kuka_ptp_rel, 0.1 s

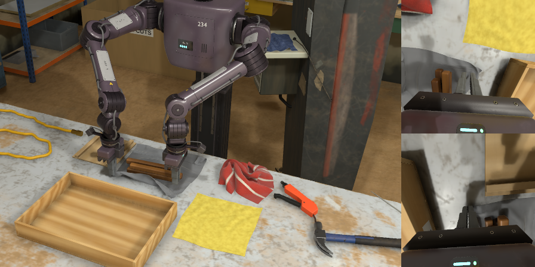R joints 91 17 -125 69 -57 13 56, 562 -138 27, 0 0 -100, -100 0 0, 2. L joints 95 16 -123 74 -60 12 65, 551 111 58, 1 0 -100, 100 8 1, 9. Torso joints 761. Base. Camera 1834 669 1114, -80 -29 -53, -37 93 3

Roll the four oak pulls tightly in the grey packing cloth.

R: GRIP(4.0)
L: PTP_REL {A1 0.23, A2 -1.02, A3 1.26, A4 1.76, A5 -1.17, A6 -0.83, A7 2.42}
L: GRIP(41.7)
